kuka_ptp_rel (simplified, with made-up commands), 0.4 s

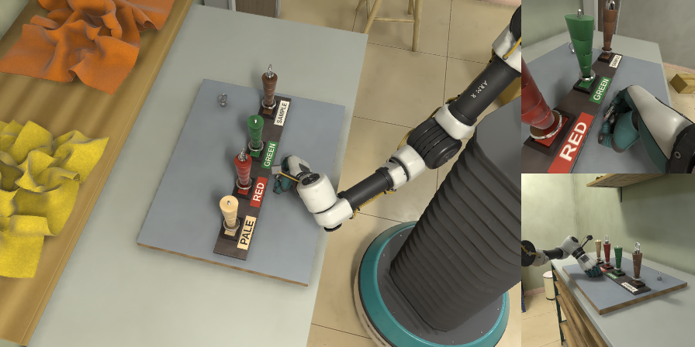R joints 25 1 59 -44 -93 147, 482 -388 21, 36 -35 -87, -71 -70 -1, 10, tips 17 27 106, 18 61 108, 6 43 74, -10 40 66, -21 39 60. Torso joints 442. Base. Camera 871 155 1162, -27 -44 -86, -85 53 0

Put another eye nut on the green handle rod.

PTP_REL {A1 -2.71, A2 0.21, A3 9.27, A4 -0.74, A5 -0.24, A6 -8.66}
GRIP(0.0)
SET_thumb({thumb_x 0.9, thumb_y 2.9, thumb_z -0.7})
SET_index({index_x 1.1, index_y -2.9, index_z -1.0})
SET_middle({middle_x 0.1, middle_y 0.0, middle_z -5.2})
SET_ring({ring_x 0.1, ring_y -0.1, ring_z -4.3})
SET_little({little_x 0.2, little_y 0.7, little_z -3.7})
